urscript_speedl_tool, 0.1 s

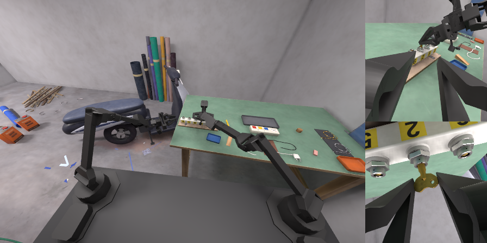R 154 617 751, 7 65 76, -99 -1 11, 26. L -58 567 674, 94 5 34, 34 0 -94, 26. Camera 1514, 0 66 75, 100 0 0

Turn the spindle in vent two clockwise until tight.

speedl(in_tool([0.002, 0.001, -0.001, 0.24, -0.53, 0.22]), a=5) # right
rq_move(169) # right
speedl(in_tool([0.000, 0.000, 0.000, 0.00, 0.00, 0.00]), a=5) # left
rq_move(153) # left
